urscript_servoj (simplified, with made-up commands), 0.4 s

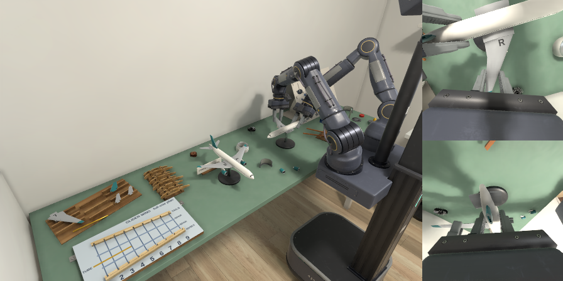R joints -8 42 10 108 21 27 88, 429 35 103, 0 60 -80, -100 2 1, 31. L joints -20 54 -4 73 -19 71 9, 528 76 109, -14 9 -99, 34 94 4, 28. Torso joints 511. Base. Camera -393 1191 848, 70 -48 -53, -58 -82 -1
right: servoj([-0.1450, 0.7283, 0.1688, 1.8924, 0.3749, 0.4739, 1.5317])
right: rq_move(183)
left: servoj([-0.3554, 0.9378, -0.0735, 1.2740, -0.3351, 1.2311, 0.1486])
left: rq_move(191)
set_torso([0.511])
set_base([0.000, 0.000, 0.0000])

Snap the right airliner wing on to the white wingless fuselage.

right: servoj([-0.1436, 0.7352, 0.1681, 1.8721, 0.3570, 0.5029, 1.5102])
right: rq_move(255)
left: servoj([-0.3499, 0.9569, -0.0726, 1.2376, -0.3250, 1.2594, 0.1467])
left: rq_move(213)
